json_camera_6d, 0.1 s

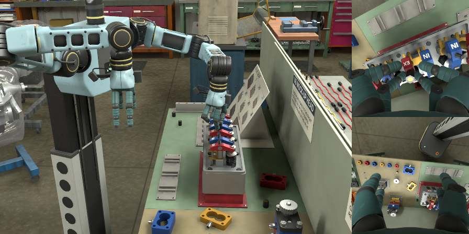R -144 -11 1123, 2 92 40, -3 -40 92, 112, tips 19 -66 131, 19 66 131, -19 66 131, -19 -66 131. L 140 24 1437, -5 90 43, 45 -36 81, 26, tips 19 21 109, 19 -21 109, -19 -14 131, -19 14 132. Base. Camera 831, -2 -92 -40
{"right": {"position": [-0.144, -0.011, 1.123], "rotation": [-0.999, 0.035, -0.021, -0.033, -0.398, 0.917], "gripper": 0.112, "thumb": [0.019, -0.066, 0.131], "index": [0.019, 0.066, 0.131], "middle": [-0.019, 0.066, 0.131], "ring": [-0.019, -0.066, 0.131]}, "left": {"position": [0.140, 0.024, 1.437], "rotation": [-0.889, -0.238, 0.390, 0.454, -0.364, 0.813], "gripper": 0.026, "thumb": [0.019, 0.021, 0.109], "index": [0.019, -0.021, 0.109], "middle": [-0.019, -0.014, 0.131], "ring": [-0.019, 0.014, 0.132]}, "base": [0.000, 0.000, 0.000]}

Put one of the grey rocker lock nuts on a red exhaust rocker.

{"right": {"position": [-0.143, -0.011, 1.123], "rotation": [-0.999, 0.035, -0.021, -0.033, -0.399, 0.917], "gripper": 0.112, "thumb": [0.019, -0.066, 0.131], "index": [0.019, 0.066, 0.131], "middle": [-0.019, 0.066, 0.131], "ring": [-0.019, -0.066, 0.131]}, "left": {"position": [0.145, 0.023, 1.443], "rotation": [-0.651, -0.365, 0.666, 0.758, -0.276, 0.590], "gripper": 0.026, "thumb": [0.019, 0.021, 0.109], "index": [0.019, -0.020, 0.109], "middle": [-0.019, -0.002, 0.127], "ring": [-0.019, 0.001, 0.127]}, "base": [0.000, 0.000, 0.000]}
